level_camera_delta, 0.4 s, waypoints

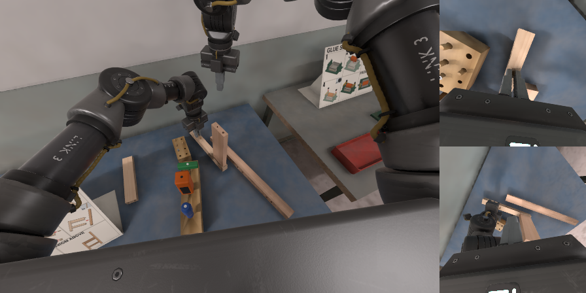R 1 339 490, 0 100 0, 95 0 -31, 0. L -110 607 488, 0 100 0, 74 0 67, 6. Base. Camera 659, 0 83 56, 100 0 0

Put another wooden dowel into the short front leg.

R500502503500500500500 L500515500500500500494 B500500500
